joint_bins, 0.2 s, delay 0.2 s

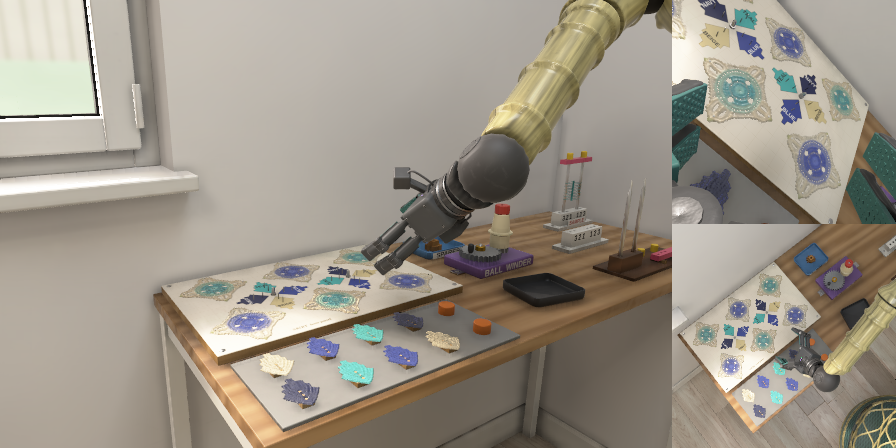R joints 133 29 45 128 58 75 98, 723 -146 145, 73 -31 -61, -9 -93 36, 112. Torso joints 510. Base. Camera 388 571 390, 51 -82 -27, -85 -53 0

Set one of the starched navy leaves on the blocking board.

125 130 133 127 137 129 146 255 128 128 128 128
